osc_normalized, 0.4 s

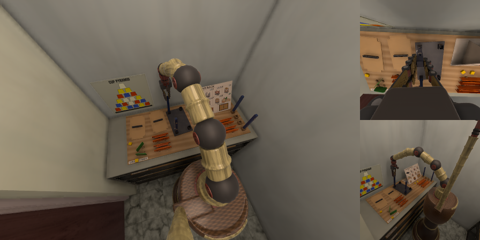R 781 89 261, 0 0 -100, 8 -100 0, 19. Base. Camera 49 175 1053, 51 -14 -85, -26 -96 0

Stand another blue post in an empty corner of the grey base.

[0.000, 0.000, 0.000, 0.000, 0.000, 0.000, 0.36, 0.000, 0.000, 0.000]
